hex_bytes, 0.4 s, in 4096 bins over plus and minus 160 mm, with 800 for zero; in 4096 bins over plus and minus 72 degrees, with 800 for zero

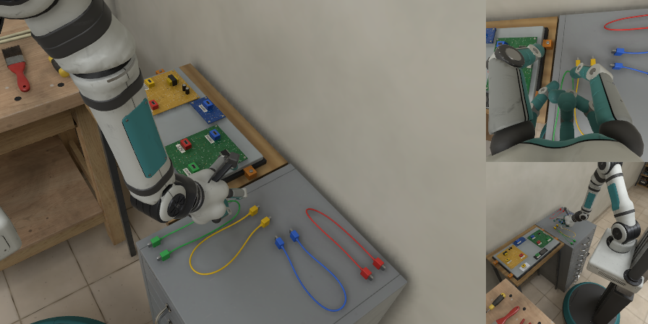R 15 753 575, 46 70 55, -12 66 -74, 55, tips 0 -65 147, 21 -7 147, -10 -14 108, 14 -19 85, -21 -7 147. Base. Camera 853, 5 74 67, 100 -6 0

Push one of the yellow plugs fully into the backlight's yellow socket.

8749439FC7A088B9BFA45800800800800800800800800800800800800800800800800800800
